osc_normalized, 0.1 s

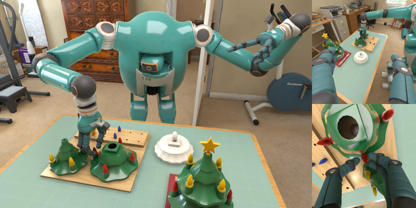R 550 -248 68, 1 1 -100, 84 -55 0, 19, tips 0 -18 145, 12 18 147, -12 17 147. L 428 290 365, 19 -89 -40, -98 -19 -4, 126, tips 0 75 145, 12 -74 147, -12 -74 147. Base. Camera 1129 -82 553, -87 8 -48, 8 100 1

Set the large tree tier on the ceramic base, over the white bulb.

[0.001, 0.001, 0.052, 0.000, 0.000, 0.000, 0.70, 0.000, 0.000, 0.000, 0.000, 0.000, 0.000, 0.000, 0.000, 0.000, 0.000, 0.000, 0.000, 0.000, 0.000, 0.000, -1.00, 0.000, 0.000, 0.000, 0.000, 0.000, 0.000, 0.000, 0.000, 0.000, 0.000, 0.000, 0.000]
